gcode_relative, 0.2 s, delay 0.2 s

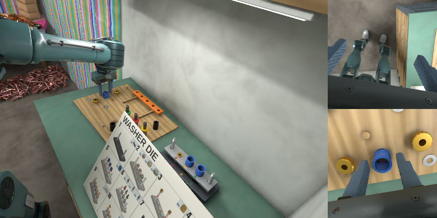R 454 -494 41, 0 0 -100, -38 93 0, 44. L 457 -15 438, 0 0 -100, 0 -100 0, 110. Base. Camera -429 -430 637, 72 -33 -62, -33 -94 12

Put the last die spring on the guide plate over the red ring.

G4 P0
